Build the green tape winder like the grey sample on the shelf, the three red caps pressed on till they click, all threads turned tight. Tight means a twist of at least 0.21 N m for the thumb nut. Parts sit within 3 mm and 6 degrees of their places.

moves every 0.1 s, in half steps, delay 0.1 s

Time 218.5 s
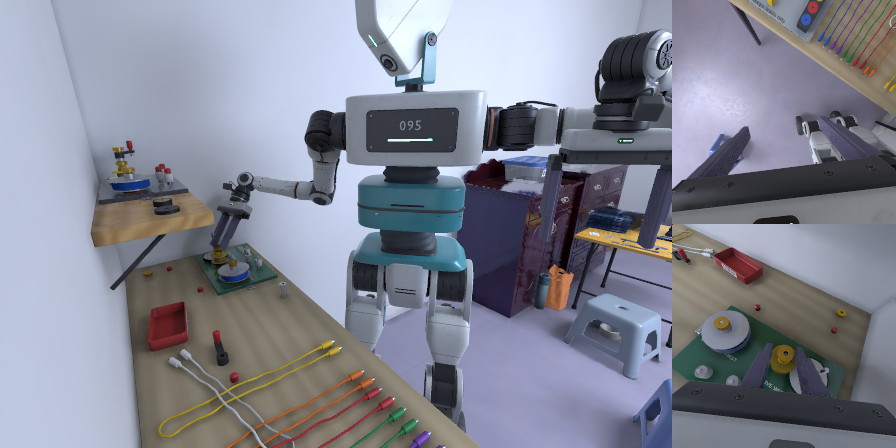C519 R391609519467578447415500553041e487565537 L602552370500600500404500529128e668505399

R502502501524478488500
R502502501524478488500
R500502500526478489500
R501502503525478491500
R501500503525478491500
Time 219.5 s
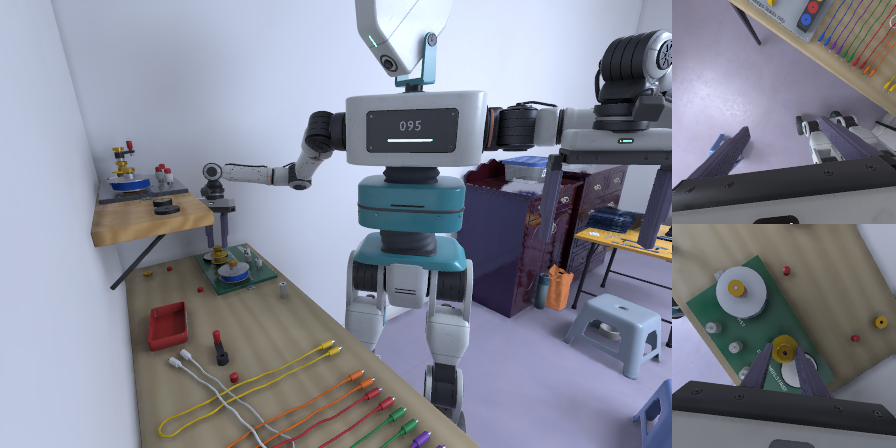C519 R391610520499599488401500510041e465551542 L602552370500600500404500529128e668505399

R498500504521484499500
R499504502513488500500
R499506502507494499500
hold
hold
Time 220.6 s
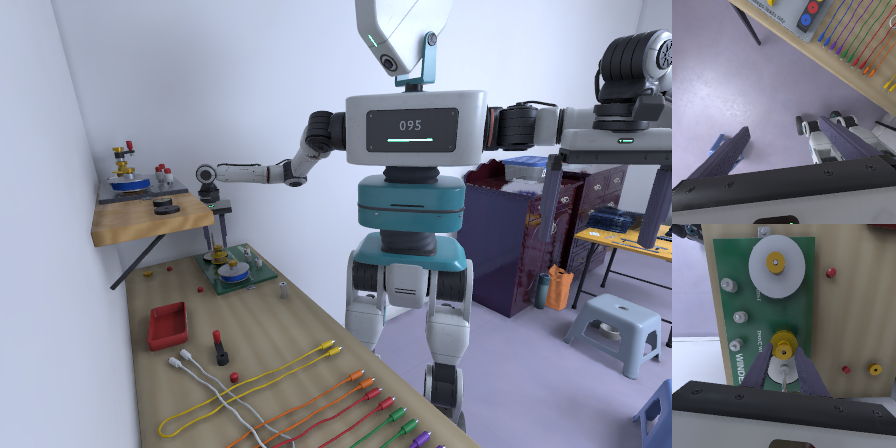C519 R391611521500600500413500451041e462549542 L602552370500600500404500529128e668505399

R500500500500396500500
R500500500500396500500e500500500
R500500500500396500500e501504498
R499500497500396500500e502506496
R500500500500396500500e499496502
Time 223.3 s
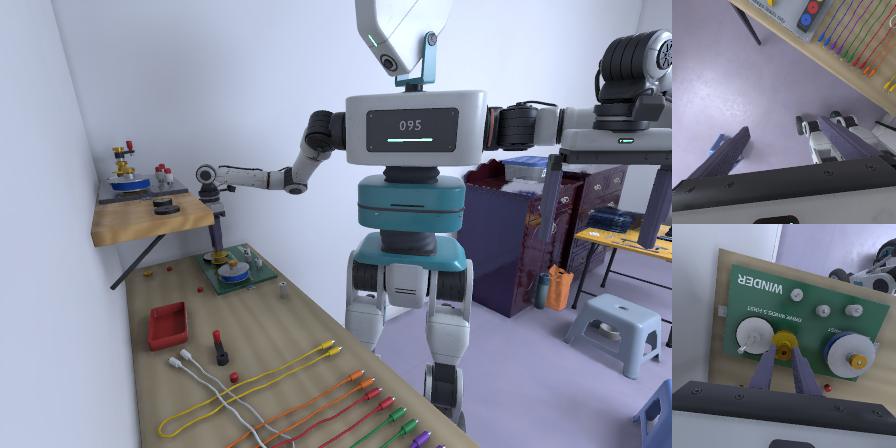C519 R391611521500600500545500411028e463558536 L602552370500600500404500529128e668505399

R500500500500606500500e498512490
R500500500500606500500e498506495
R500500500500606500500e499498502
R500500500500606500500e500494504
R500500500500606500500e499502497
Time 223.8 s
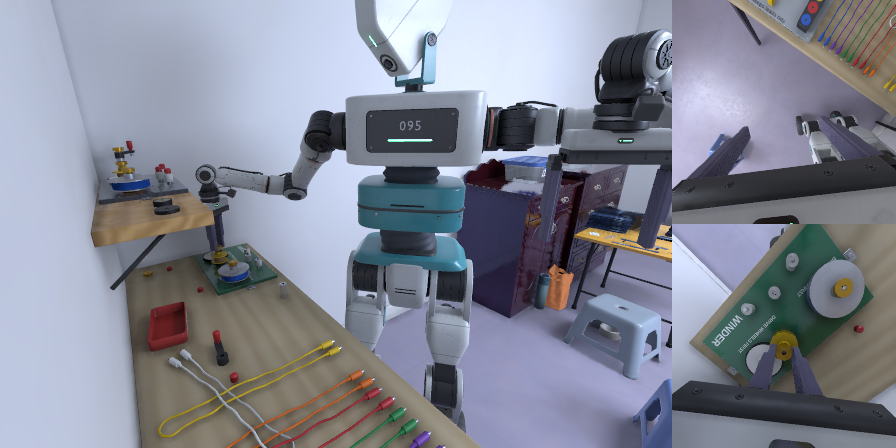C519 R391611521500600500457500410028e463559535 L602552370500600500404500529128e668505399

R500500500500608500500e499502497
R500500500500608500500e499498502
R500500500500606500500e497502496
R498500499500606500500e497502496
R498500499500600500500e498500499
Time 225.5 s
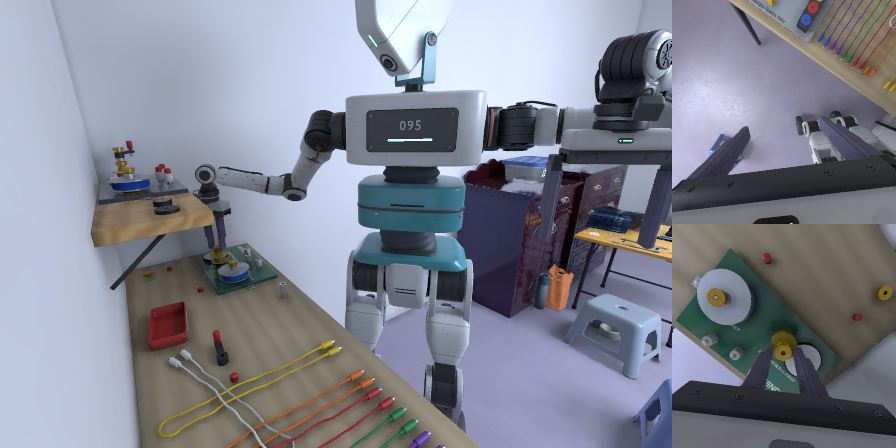C519 R390611521500600500407500536038e463560534 L602552370500600500404500529128e668505399

R500500500500408500500
R500498500500400500500
R500500500500400500500
R500500500500400500500
R500500500500400500500
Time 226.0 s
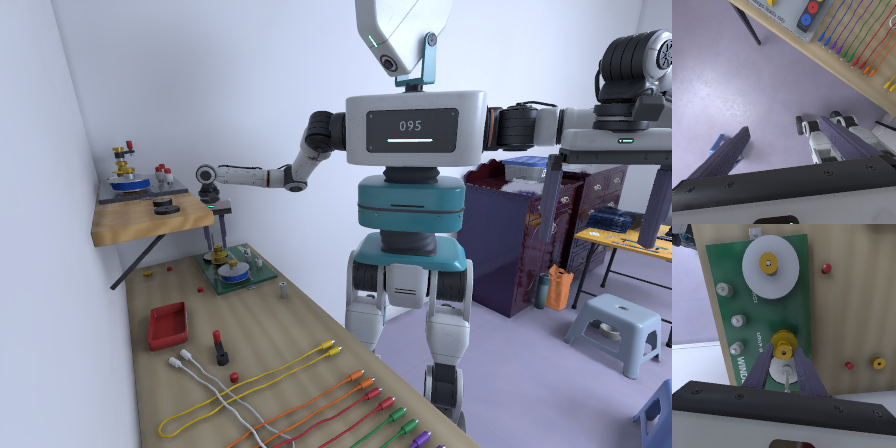C519 R391611521500600500409500458038e463552540 L602552370500600500404500529128e668505399

R500500500500400500500e499488506
R500500500500400500500e500500500
R500500500500400500500e500502500
R501500503500400500500e502500501
R499500502500400500500e500498500
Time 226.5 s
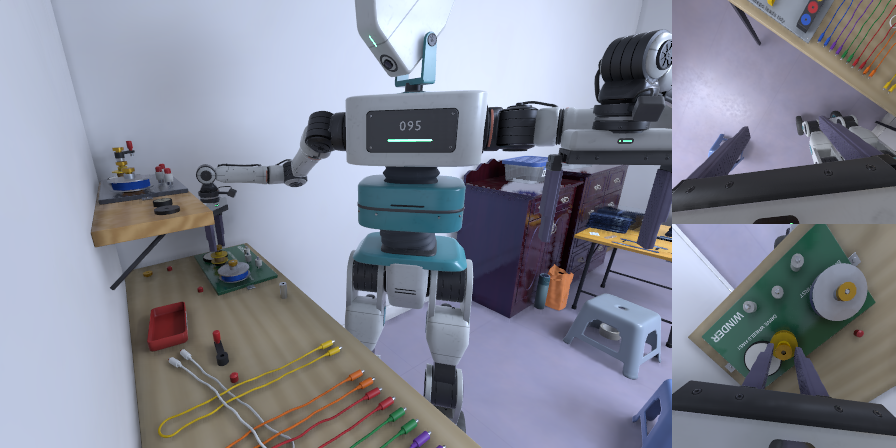C519 R391611521500600500491500400038e463549543 L602552370500600500404500529128e668505399

R500500500500400500500e499504497
R500500500500398500500e500500500
R500500500500398500500e500500500
R500500500500400500500e499496502
R500500500500400500500e500502500
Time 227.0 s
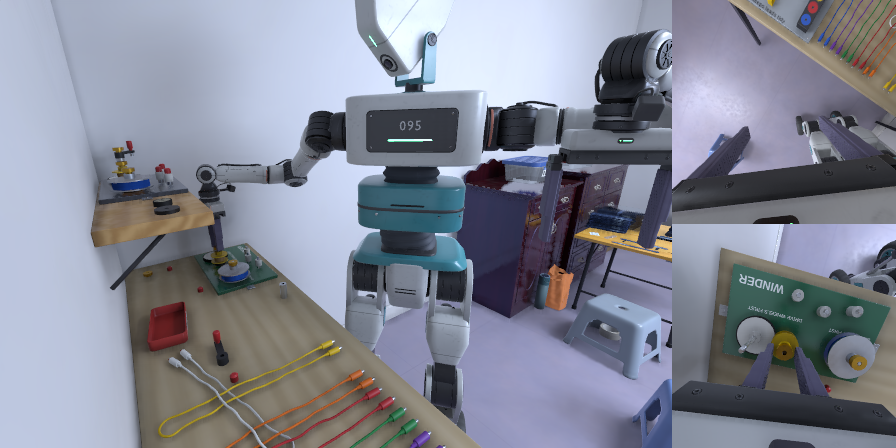C519 R391611521500600500576500435038e462549543 L602552370500600500404500529128e668505399

R500500500502400501500e500500500
R500500500500400500500e502506496
R500500500500400500500
R500500500500400500500e502500501
R500500500500398500500e502500501
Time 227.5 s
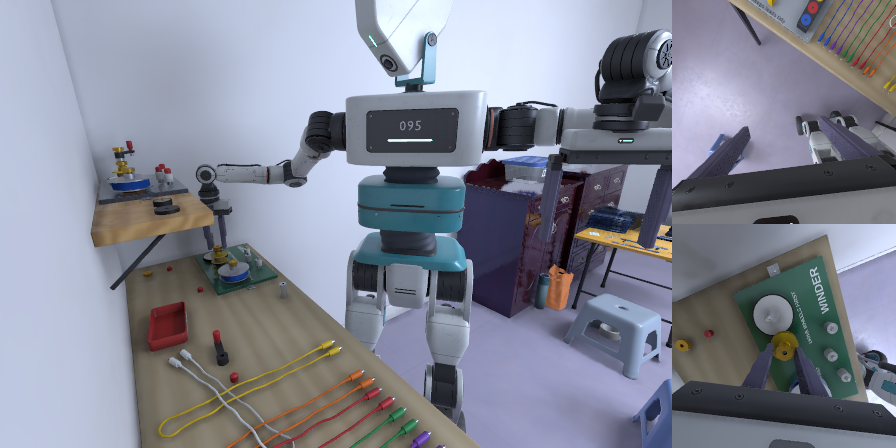C519 R391611521500600500599500515038e462548543 L602552370500600500404500529128e668505399

R500500500500400500500e501504498
R500500500500400500500e502498501
R500500500499416502500e503504499
R500502500500444500500e502508496
R500502500500470500500
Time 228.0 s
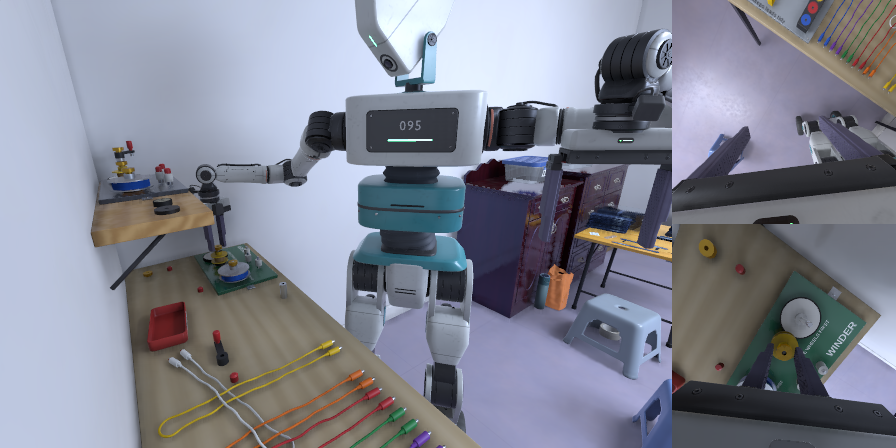C519 R391611521500600500544500590038e462549542 L602552370500600500404500529128e668505399

hold
hold
hold
R500500500500500500481
hold
hold
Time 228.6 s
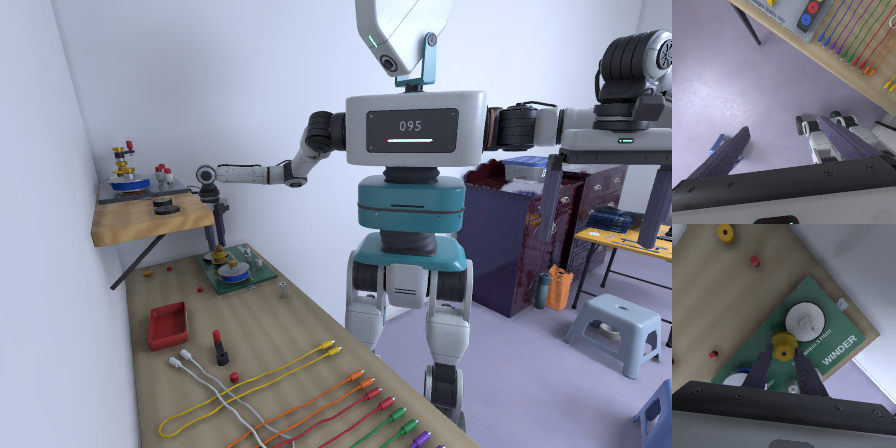C519 R391611521500600500536500593038e462549542 L602552370500600500404500529128e668505399

hold
hold
hold
R500500500500524500500
R500500500500566500500
R500500500500594500500
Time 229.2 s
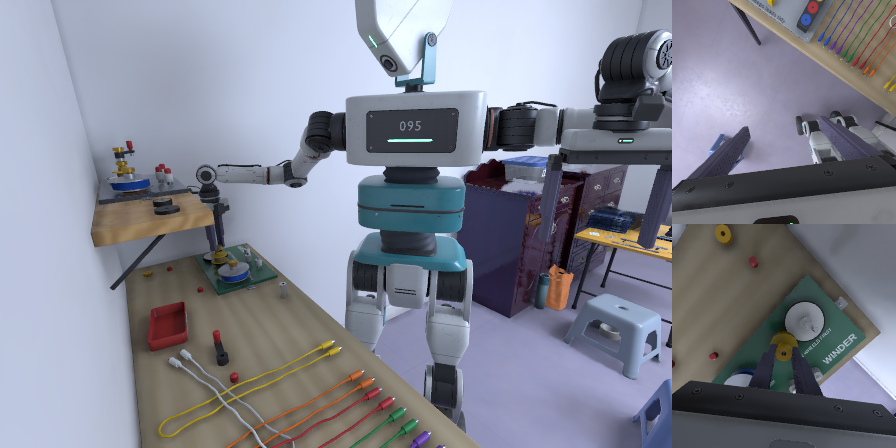C519 R391611521500600500549500587028e463551541 L602552370500600500404500529128e668505399

R500500500500602500500
R500500500500602500500e500536470
R498500499500602500500
R498500499500604500500e498516486
R498500499500604500500e499498502
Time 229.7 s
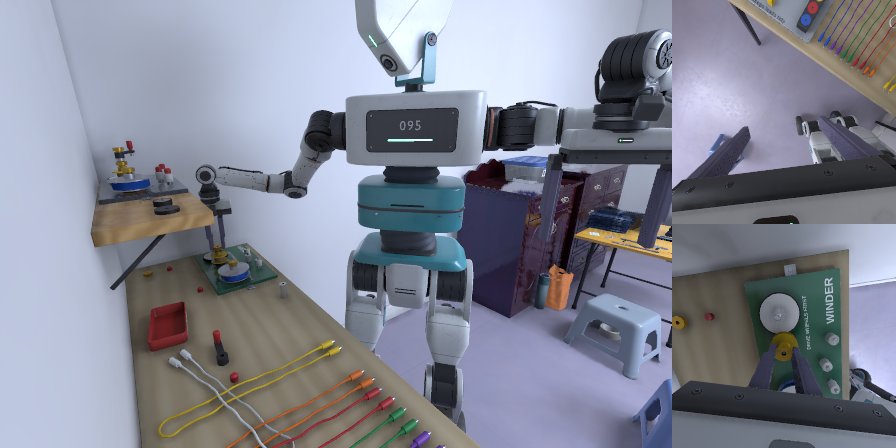C519 R391611521500600500600500509028e463559535 L602552370500600500404500529128e668505399

R498500499500602500500e498500499
R498500499500602500500e499502497
R498500499500602500500e498496504
R498498499500602500500e498500499
R498498499500604500500e498500499
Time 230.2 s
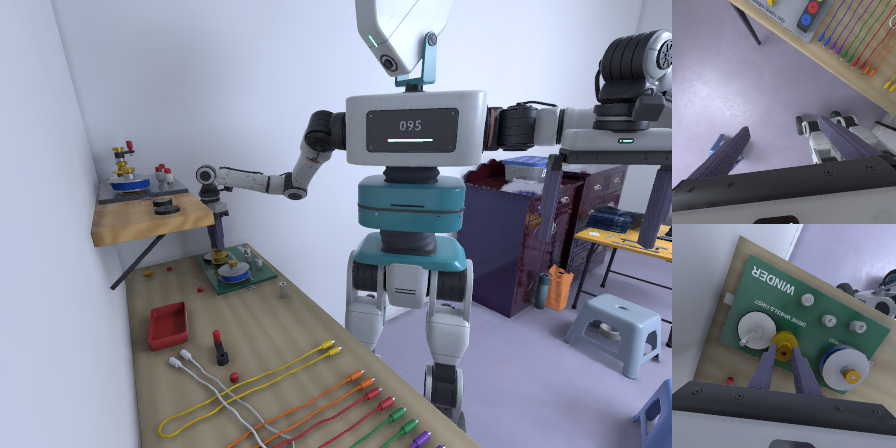C519 R391611521500600500571500429028e463559535 L602552370500600500404500529128e668505399

R498498499500604500500e498496504
R498498499500602500500e498500499
R497498501500602500500e499500497
R497498501500604500500e499502497
R497498501500604500500e499502497
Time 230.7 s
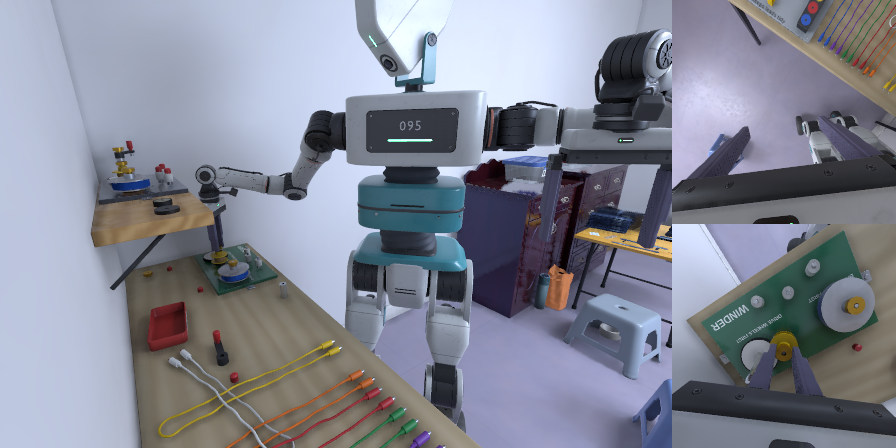C519 R391611521501600500471500404028e463559535 L602552370500600500404500529128e668505399

R497498501500604500500e499498502
R497498501500604500500e501492507
R497498501502602501500e500500500
R497498501502602501500e501502498
R497498501500604500500e500496504
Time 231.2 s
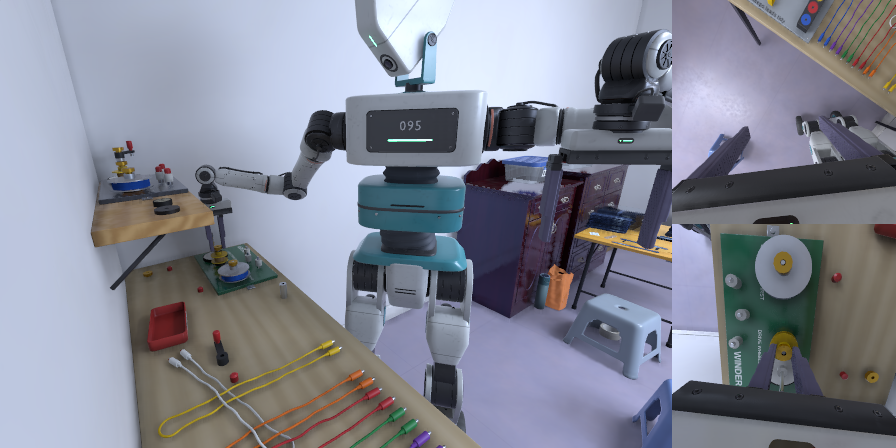C519 R391611521500600500404500471028e463559535 L602552370500600500404500529128e668505399

R499498502500604500500e500500500
R499498502502580501500e501502498
R499498502502538501500
hold
hold
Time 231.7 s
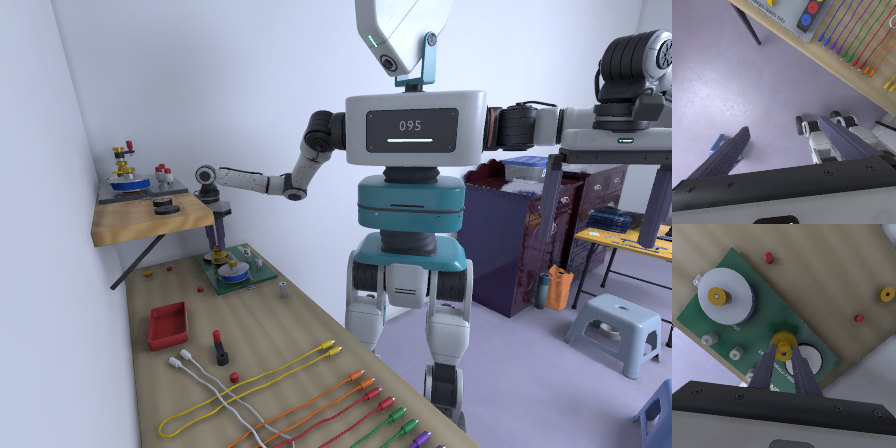C519 R391611521500600500407500536028e463560535 L602552370500600500404500529128e668505399

R499498502500500500510
hold
hold
hold
hold
hold
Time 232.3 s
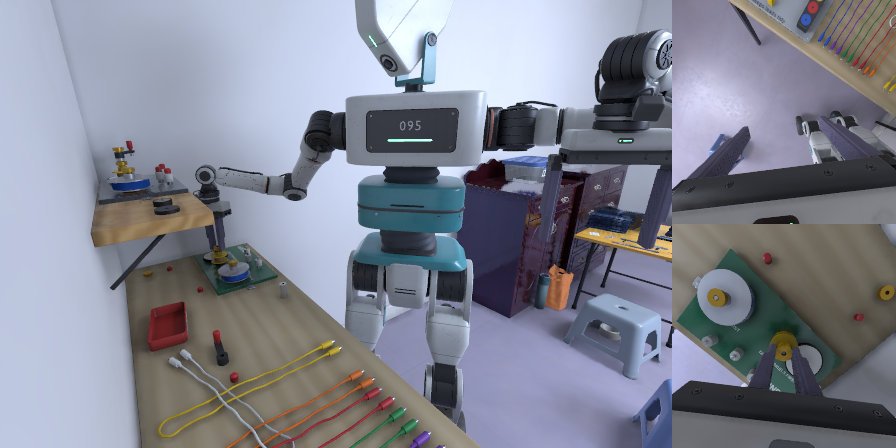C519 R391611521500600500407500536038e463559535 L602552370500600500404500529128e668505399

R500500500500492500500
R501500498500456500500
R501500498500418500500
R502500501500402500500
R500500500500400500500
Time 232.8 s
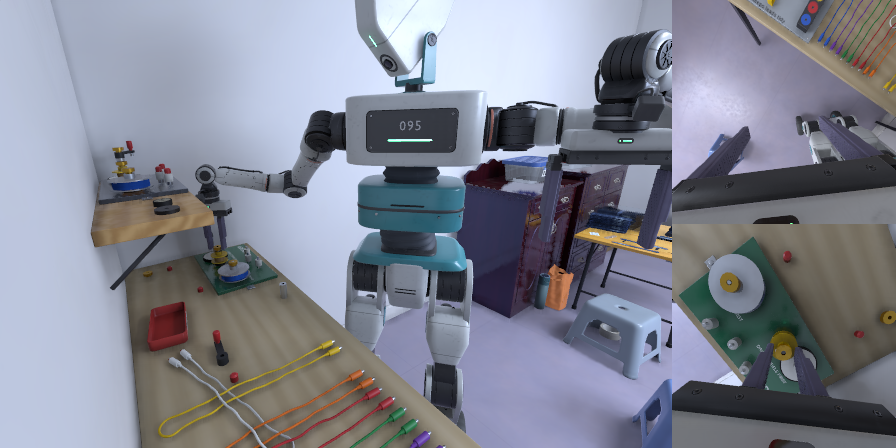C519 R391611521500600500400500495038e463555538 L602552370500600500404500529128e668505399

R500500500500400500500e498464526
R500500500500400500500
R500500500500400500500e500486509
R500500500500400500500
R500500500500400500500e501502498
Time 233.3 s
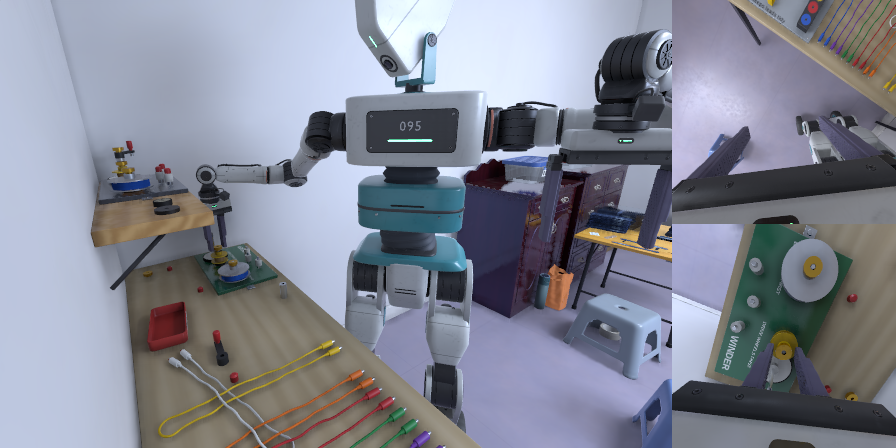C519 R391611521500600500446500416038e462548543 L602552370500600500404500529128e668505399

R500500500500400500500e502506496
R500500500500400500500e502506496
R502500501500400500500e499498502
R500500500500400500500e500500500
R500500500500398500500e499498502
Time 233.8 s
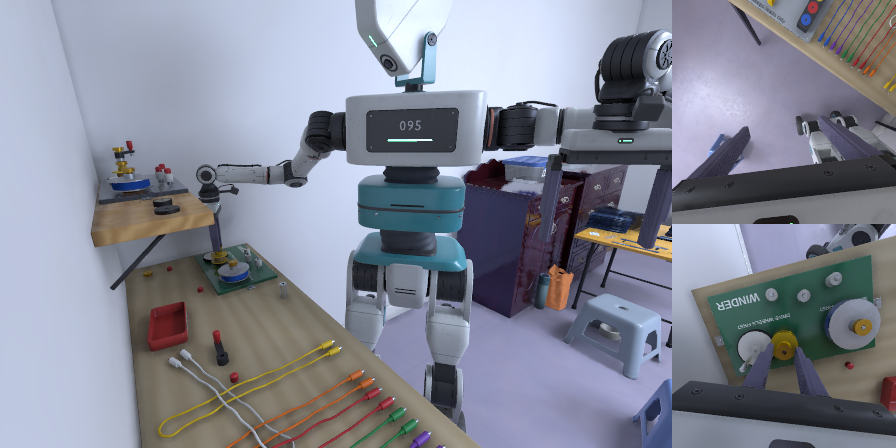C519 R391611521500600500529500404038e463549542 L602552370500600500404500529128e668505399

R500500500500400500500e500500500
R499500502500400500500e499496502
R500500500500400500500e500500500
R500500500500400500500e502506496
R500500500500400500500e501502498
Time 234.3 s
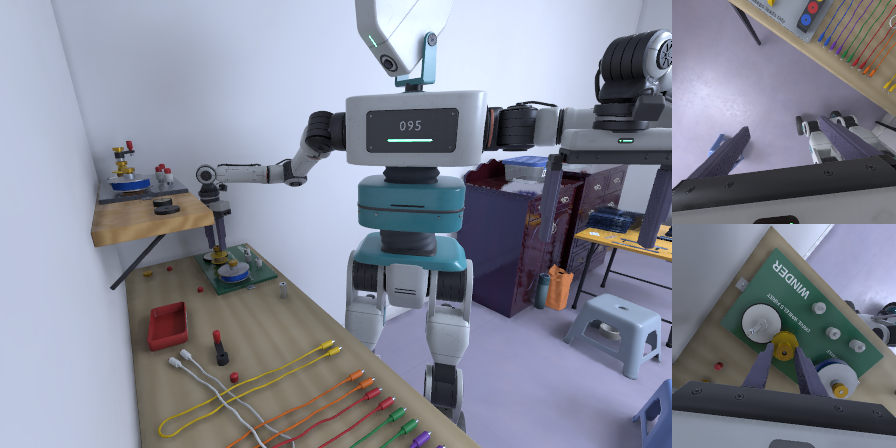C519 R391611521500600500597500477038e462549542 L602552370500600500404500529128e668505399

R500500500500398500500e500500500
R500500500500398500500e501498503
R500500500499400502500e502500501
R500500500499400502500e502498501
R500500500500404500500e500498500
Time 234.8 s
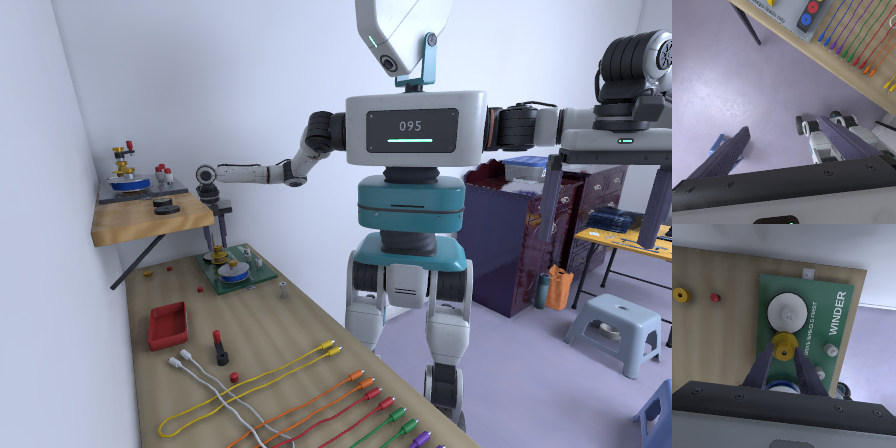C519 R391611521500600500575500567038e463549542 L602552370500600500404500529128e668505399

R500500500502430501500e500508496
R500502500500460500500
R500502500500482500500
R500500500500494500500
hold
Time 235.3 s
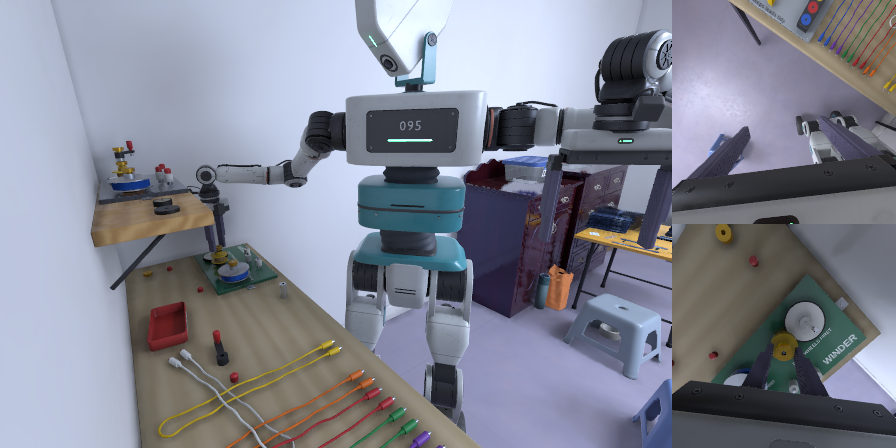C519 R391611521500600500537500593038e462549542 L602552370500600500404500529128e668505399

R500500500500500500481
hold
hold
hold
hold
hold
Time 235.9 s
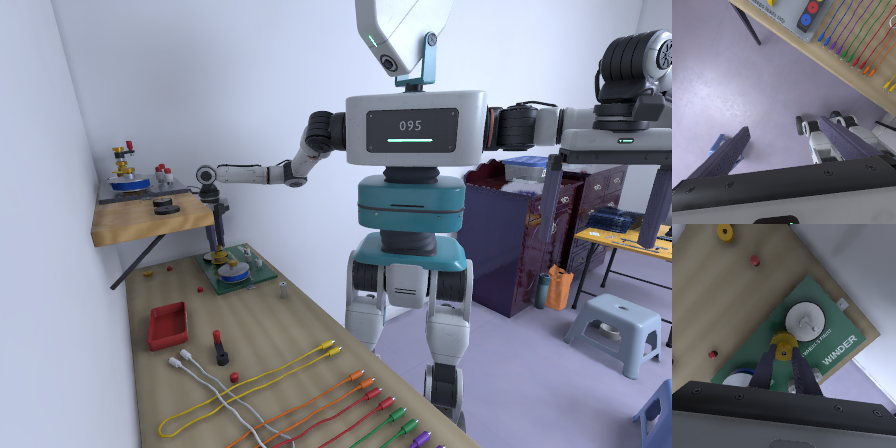C519 R391611521500600500536500593028e462549542 L602552370500600500404500529128e668505399

R500500500500508500500
R500500500500544500500
R500500500500582500500
R500500500500600500500
R498500499500602500500e500536473
